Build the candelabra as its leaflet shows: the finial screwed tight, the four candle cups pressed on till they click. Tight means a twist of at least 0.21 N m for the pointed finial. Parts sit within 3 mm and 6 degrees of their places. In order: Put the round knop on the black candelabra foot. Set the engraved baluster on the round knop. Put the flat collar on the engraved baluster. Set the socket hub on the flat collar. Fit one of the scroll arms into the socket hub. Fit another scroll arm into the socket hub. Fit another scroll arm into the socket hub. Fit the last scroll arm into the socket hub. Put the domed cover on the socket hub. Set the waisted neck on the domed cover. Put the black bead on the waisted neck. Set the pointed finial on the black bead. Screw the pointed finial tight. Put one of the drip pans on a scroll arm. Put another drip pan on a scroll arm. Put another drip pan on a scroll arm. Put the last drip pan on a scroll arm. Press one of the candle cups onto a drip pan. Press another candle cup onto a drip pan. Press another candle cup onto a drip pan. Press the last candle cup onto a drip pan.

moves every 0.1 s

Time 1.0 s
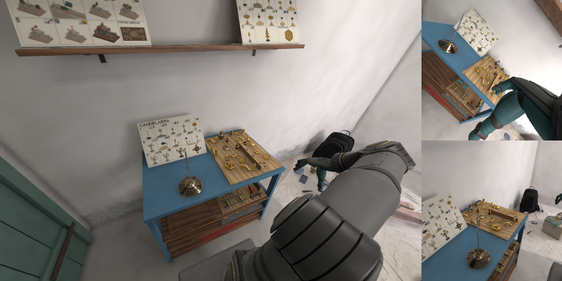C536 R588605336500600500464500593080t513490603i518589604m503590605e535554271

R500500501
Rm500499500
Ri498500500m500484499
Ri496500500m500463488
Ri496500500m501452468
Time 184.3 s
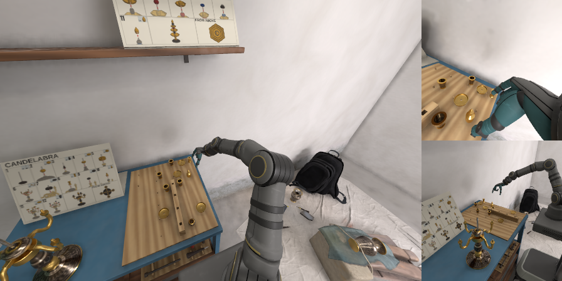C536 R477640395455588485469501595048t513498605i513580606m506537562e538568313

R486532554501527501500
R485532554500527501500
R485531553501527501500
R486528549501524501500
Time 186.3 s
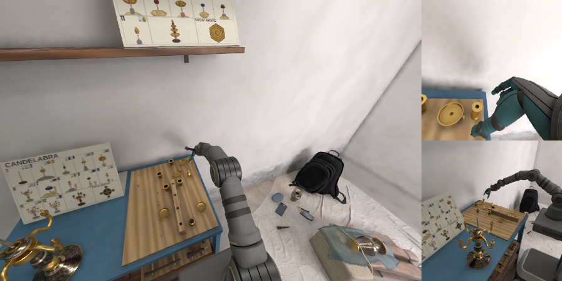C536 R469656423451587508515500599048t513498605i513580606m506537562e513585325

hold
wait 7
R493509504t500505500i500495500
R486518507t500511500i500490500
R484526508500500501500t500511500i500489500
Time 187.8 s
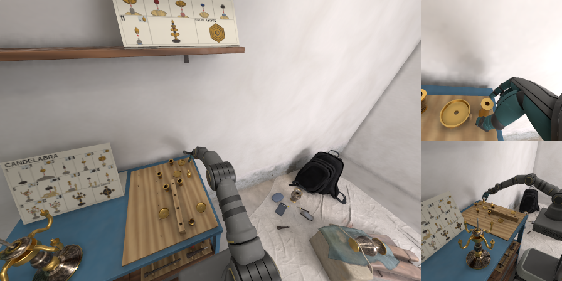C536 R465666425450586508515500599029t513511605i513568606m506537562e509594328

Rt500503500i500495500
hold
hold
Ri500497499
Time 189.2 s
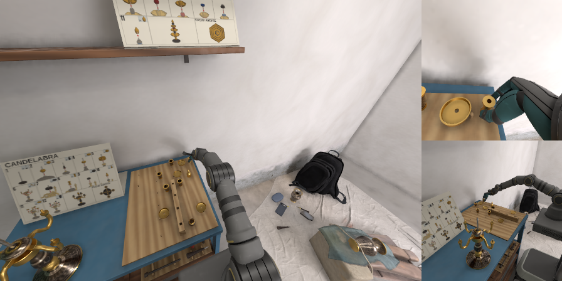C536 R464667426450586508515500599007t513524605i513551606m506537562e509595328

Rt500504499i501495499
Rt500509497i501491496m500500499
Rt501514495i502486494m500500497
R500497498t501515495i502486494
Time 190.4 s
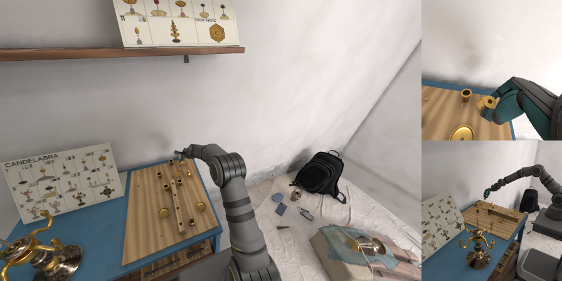C536 R454648404449586499497500600004t513526604i515549606m506537555e513573317

R469465438500484500500
R469465438500484500500m500501498
R469465439499484500500
R470465439499484499500
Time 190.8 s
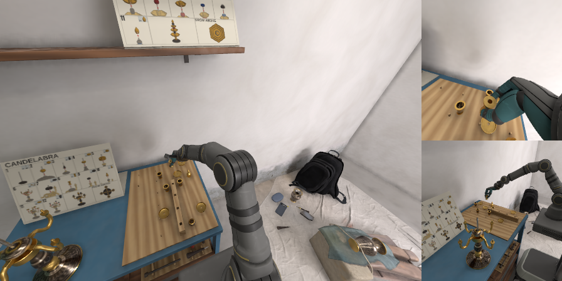C536 R444637385450586491481499598005t513526604i515549606m506538553e516563307

R470465439499484499500
R471467442499485500500
R479476457499489500500
R488486475t503515496
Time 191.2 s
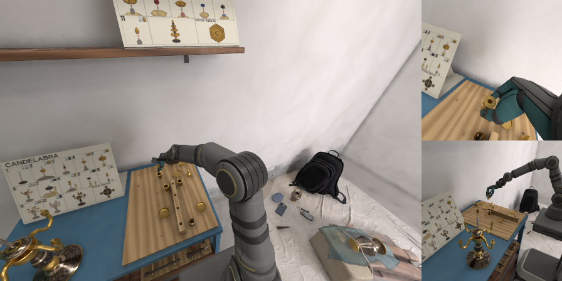C536 R436627367453587483466500594005t513526604i515549606m506538553e517557298

R495494490
hold
hold
hold
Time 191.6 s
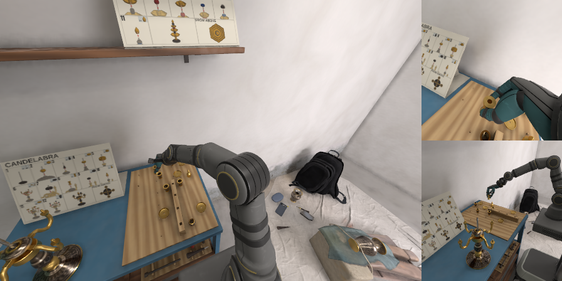C536 R434626365453586482464500593005t514526605i515549606m506538553e517557296

hold
B500507500
B500520500
B500536500
B500550501
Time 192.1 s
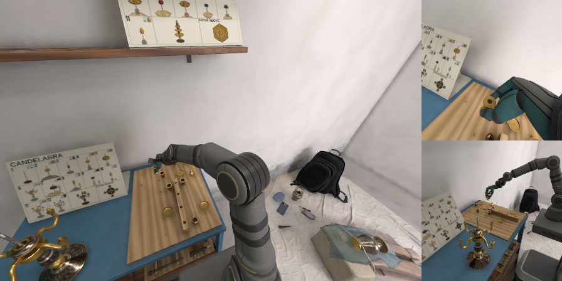C536 R432624365453586482464500593005t514526605i515549606m506538553e514555296

B500559501
Rt504515495i501486495 B500564501
B500564501
B500561501
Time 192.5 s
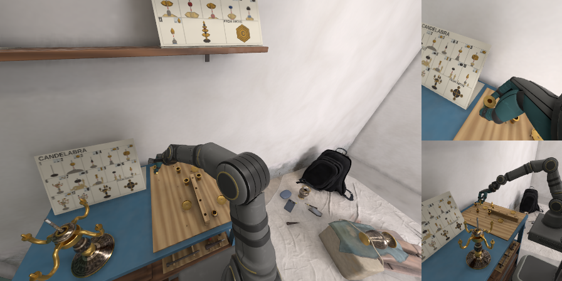C536 R429626368453586482465500594005t515526605i514549606m506538553e511557299

B500554501
Rt500514495 B500543500
B500529500
hold
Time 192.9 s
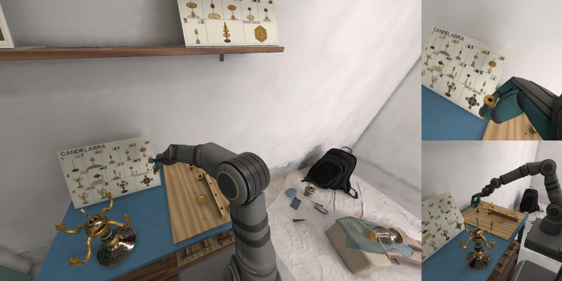C536 R433628365453587482465500594005t516527604i513550606m506538553e515559296

hold
hold
Rt499513496i503484494
hold
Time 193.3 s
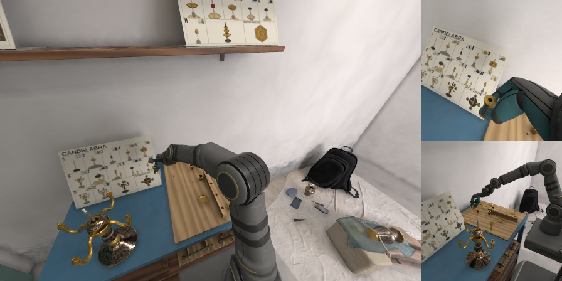C536 R433628365453586482465500594005t516526604i514550606m506538553e515559296

hold
hold
R491489483500495500500
R482479465500491500500
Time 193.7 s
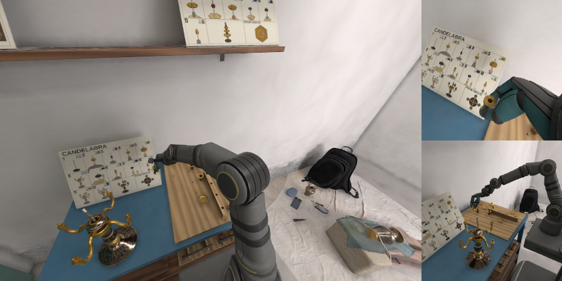C536 R433628365453586482464500593005t514526604i516549606m506538553e516559296

R474470449500487500500
R471466442500485500500
R470466440500484500500
R470465440500484500500
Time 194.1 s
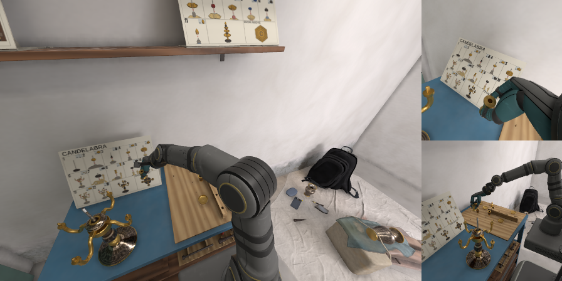C536 R425618349456587476451500587005t514526604i516549606m506538553e516555288

R469465440500484500500
R469465441500484500500t503514496
R469465441499484500500
R469465441499485500500
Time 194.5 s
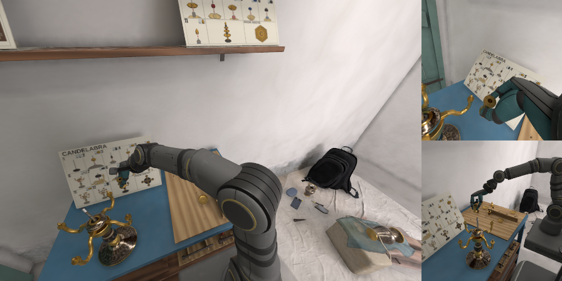C536 R415608330461587469437500578005t514526605i516549606m506538553e516554282

R470466442499485500500
R471468444500486500500
R475477451500488501500
R480486459500490501500
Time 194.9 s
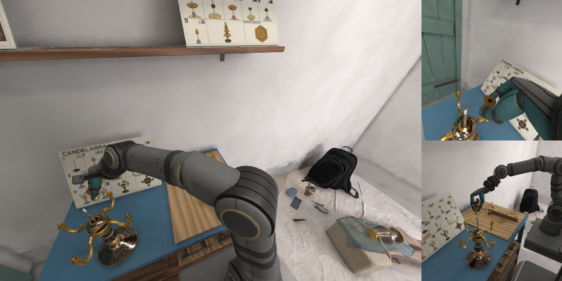C536 R406598312466587463426500568005t515526605i516549606m506538553e514554281

R487494473
hold
hold
hold
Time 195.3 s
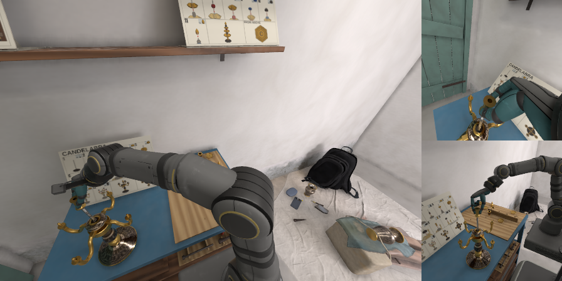C536 R403597305468587462423500564005t515526605i516549606m506538553e513554281

hold
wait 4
Rt503514496
hold
R500500501
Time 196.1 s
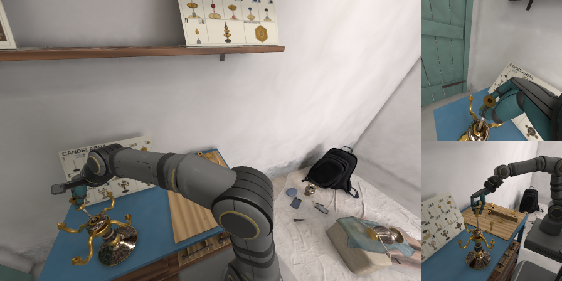C536 R403597305468586461423500564005t516526605i516549606m506538553e513554281

R500502501502500498500
R499504500505500497500
R499505500507500496500
R499506500506500496500
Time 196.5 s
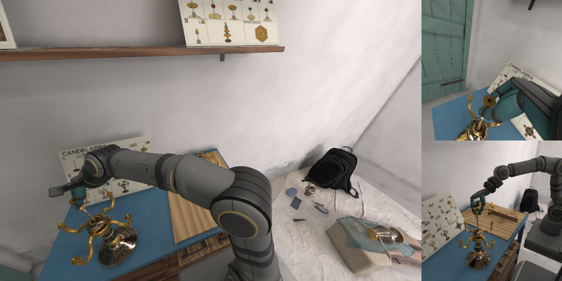C536 R402598305470589465423499564005t516526605i516549606m506538553e512554281

R500507501
R501508501
R501508501
R501507500
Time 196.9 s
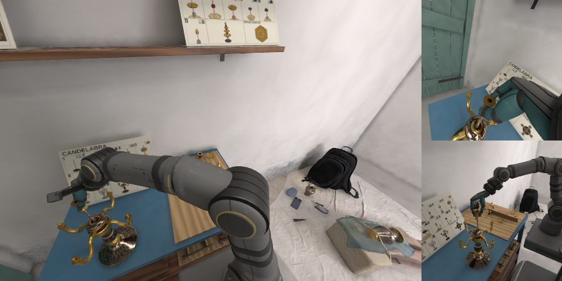C536 R402600305472590467423499564005t516526605i516549606m506538553e512554281

R501507501
R501505501
hold
hold
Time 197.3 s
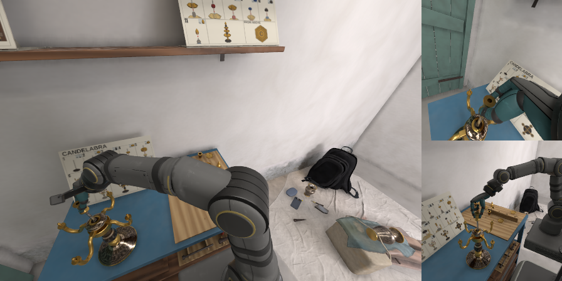C536 R402602305472590467423499564005t516526605i516549606m506538553e511554281

hold
hold
R501511500
R501524500
R501535500
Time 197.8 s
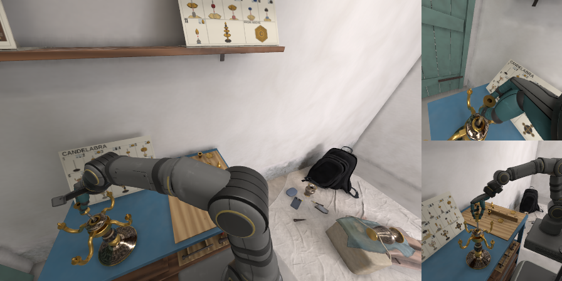C536 R402605305472590467423499564005t516526605i516549606m506538553e511555281

R501538501
R501534501
R501528501
R501518501
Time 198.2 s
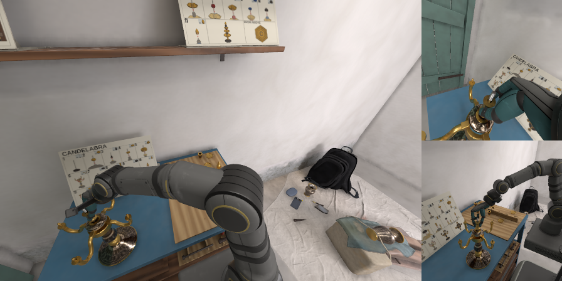C536 R402616305472590467423499563005t516526605i516549606m506538553e510555283

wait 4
Rt501507498i500492497
Rt499500500i499500500
Rt500499500i500501500
Rt500499500i500502500
Rt500498500i500502500
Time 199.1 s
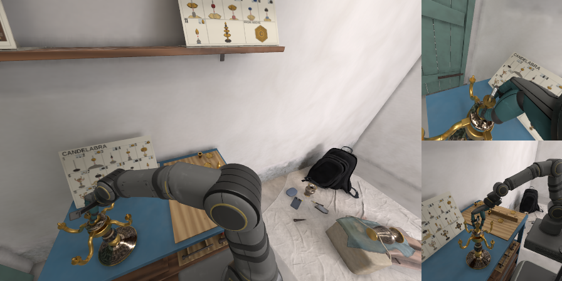C536 R402618305472590467423499563008t516524605i516551606m506538553e509556284

Rt500497500i500503500
Rt499492499i500509499m500499504
Rt498488499i499514499m500498506
Rt497489499i498514499m500499507
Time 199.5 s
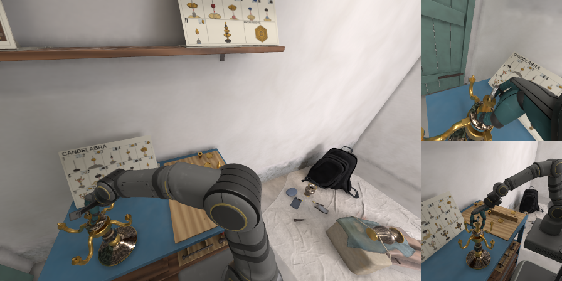C536 R402618305472590467423499563021t515515604i515561605m506536557e509556284

Rt498494500i498509500m500500505
Rt498498500i498504500m500500504
hold
R506490506
R516474517
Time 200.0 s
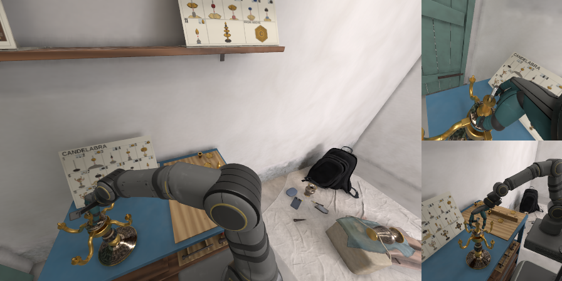C536 R403618306472590467423499563028t513511604i513567605m506536562e510556284

R531470526500499500500
R547481529500498500500
R559500527499497500500
R565516524499496500500
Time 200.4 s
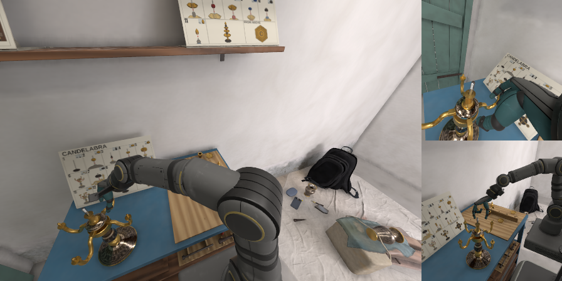C536 R414612313473590467422499563028t513511604i513567605m506536562e516553278

R568524522500496500500
R568528521500495500500
R569529521500495500500
R569529521500495500500
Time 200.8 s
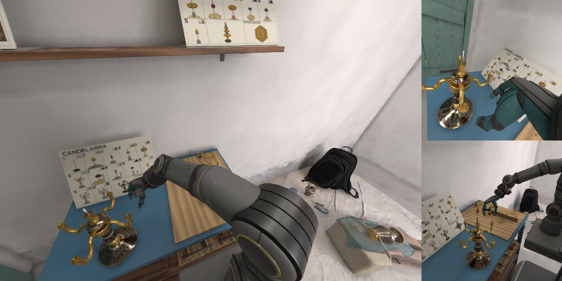C536 R434620320474590466419499559028t513511604i513567605m506536562e520552270

R569529521500496500500
R569530521500496499500
R569530520500496499500
R569530520500495499500
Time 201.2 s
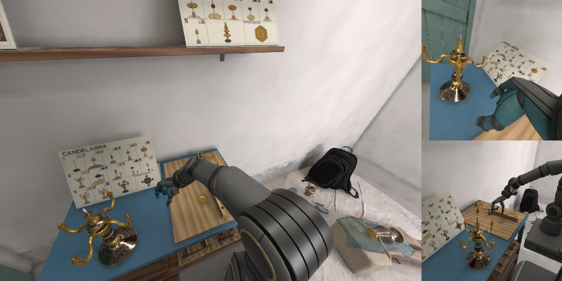C536 R455629326475590465417499556028t513511604i513567605m506536562e522552269

R569530520499495499500
R569530520499495499500
R568530520499496499500
R568530520500496499500
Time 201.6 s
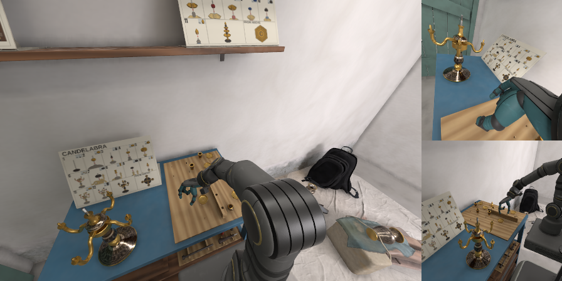C536 R476638332477590463414499551028t513511604i513567605m506536562e524552275

R568530520500496499500
R569530520500495499500
R569530520500495499500
R569530520500495499500
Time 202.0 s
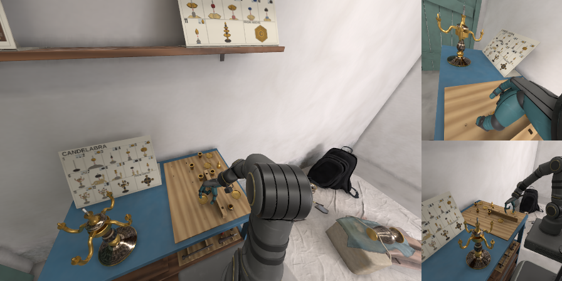C536 R497647338479590462412499547028t513511604i513567605m506536562e528554287

R568529520500496499500
R566529520500496499500e528521538
R561527518500496499500
R554524516
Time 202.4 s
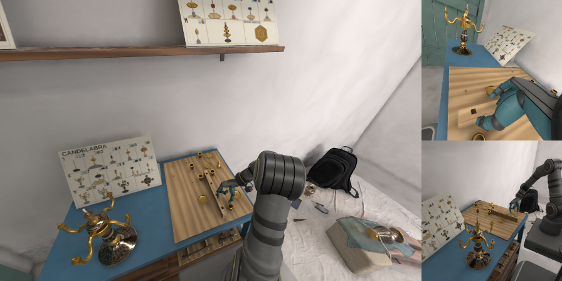C536 R518656344481590461410500543028t513511604i513567605m506536562e536560299

R541518512
R525511507
R512505503500499499500
hold
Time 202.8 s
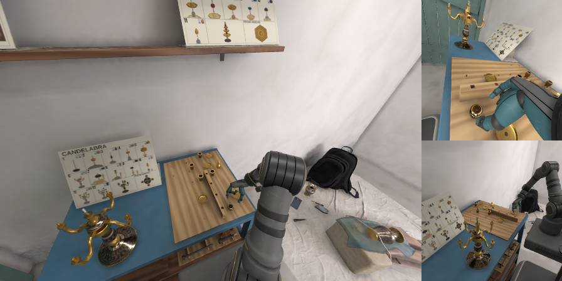C536 R528660347482590461409500542028t513511604i513567605m506536562e541565305

hold
hold
hold
hold
R499500501
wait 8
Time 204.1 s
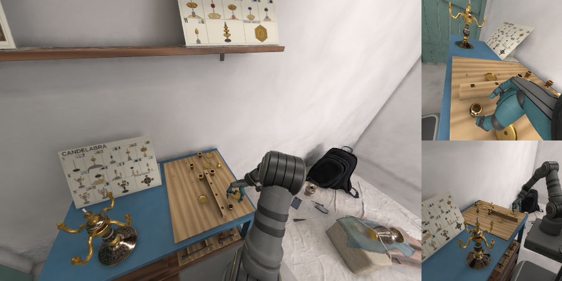C536 R528660347483590461409501541028t513511604i513567605m506536562e541565305

R494509495501500501500
R488518490
R487525488
R489527491
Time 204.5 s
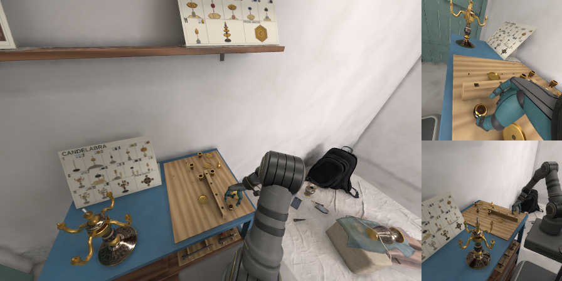C536 R525665344482591462409499541028t513511604i513567605m506536562e541565306

R494523494
R497519497
R498512499
hold
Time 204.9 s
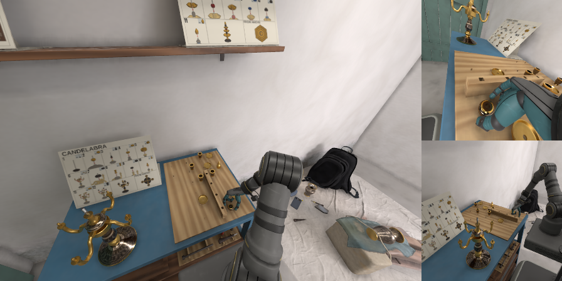C536 R524671343482591462409499541028t513511604i513567605m506536562e542568308

hold
hold
R500500500
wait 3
Rt500506500i500495500
hold
Ri500495500
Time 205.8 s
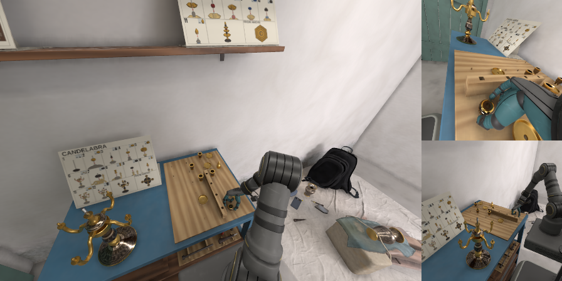C536 R524672343482591462409499541023t513515604i513564605m506536562e542568309

Rt500501500i500495500
Rt500498500i500495500
Ri500495500
Ri500495500
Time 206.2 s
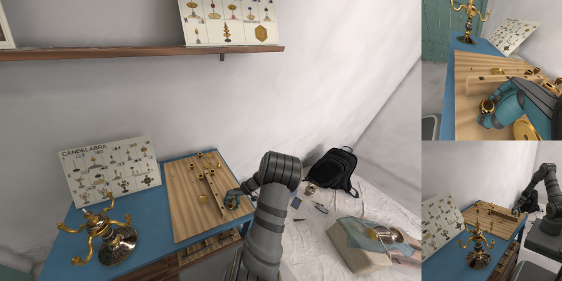C536 R524672343482591462409499541020t513514604i513559605m506536562e542568309

Ri500495500
Rt500501500i500499500
Rt500507499i501494498
Rt501513498i502489497m500500498
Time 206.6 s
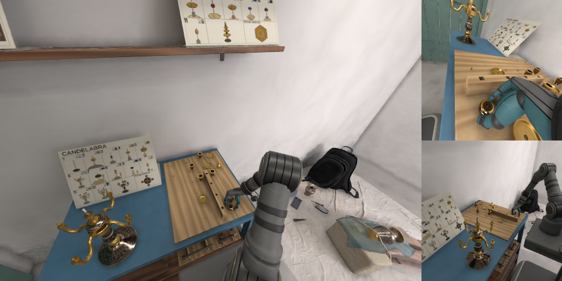C536 R524672343482591462409499541018t513515604i513556605m506536562e542568309

Rt501516497i502486495m500500497
R496489500500501500500i502487496
R488470499t501516497i501486496m500500497
R475455498500502500500m500500497
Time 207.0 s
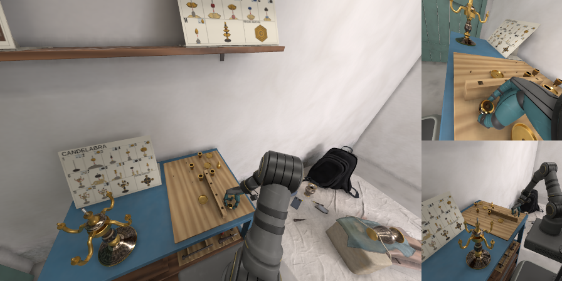C536 R522667343482591462409499542017t512516604i513555605m506536558e541566307

R460450497500502500500i502486496
R449453496500503500500t502515497m500500497
R441456495499503500500
R439457495500504500500
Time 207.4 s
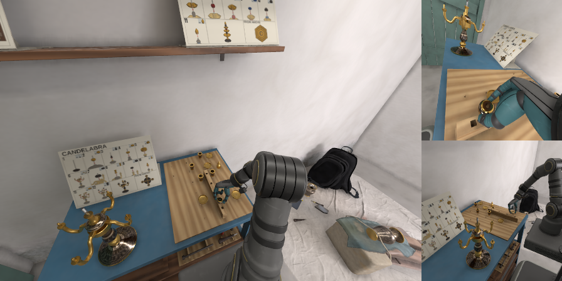C536 R507653342481591463411500545017t513516604i513555605m506536555e533558296

R439458495500504501500m500501498
R439458495500504501500
R439459495500504501500
R438459494500504501500
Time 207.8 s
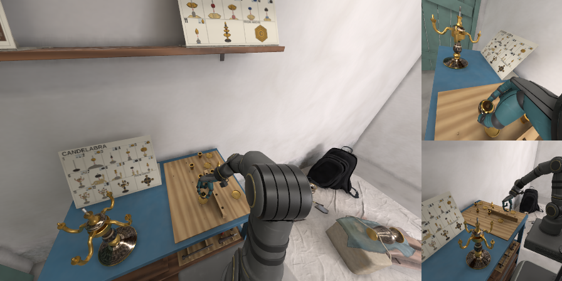C536 R488640341480591464412500548017t513516604i513555605m506537553e527554285

R438459492500504501500
R438460490500504501500
R438461488500504500500
R438462485500504500500
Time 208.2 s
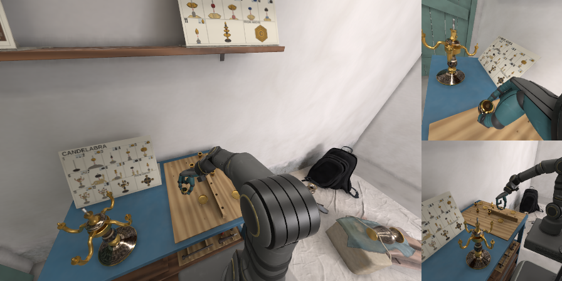C536 R469628338478591465415500552017t513516604i513555605m506537553e523552277

R438463483500504501500
R438465480500504501500
R438466478500504501500
R438467474499504501500
